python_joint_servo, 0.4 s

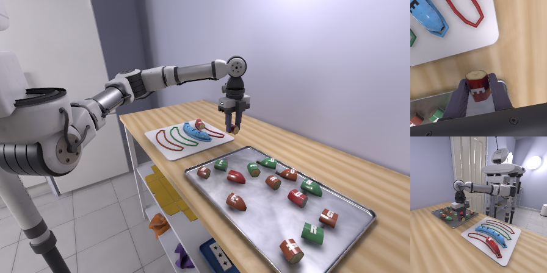R joints -52 99 82 90 82 98 52, 786 61 85, 0 0 -100, 100 -2 0, 32. Torso joints 567. Base. Camera 326 -458 379, 49 76 -43, 84 -55 -2
arm.servo_j([-0.905, 1.720, 1.437, 1.568, 1.423, 1.702, 0.910])
arm.gripper.move(0.032)
torso.move(0.567)
base.move(0.000, 0.000, 0.000)

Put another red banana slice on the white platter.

arm.servo_j([-1.042, 1.714, 1.440, 1.505, 1.440, 1.716, 1.085])
